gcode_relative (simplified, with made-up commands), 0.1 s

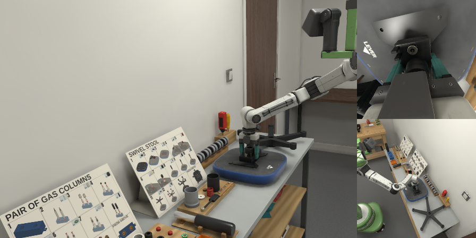R 850 -117 85, 0 0 -100, 100 -1 0, 70. Base. Camera 266 1416 729, 54 -80 -25, -84 -54 -6

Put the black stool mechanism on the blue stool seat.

G91 G1 X-0.4 Y0.2 Z-2.5 A0.0 B0.0 C0.0 S59.9
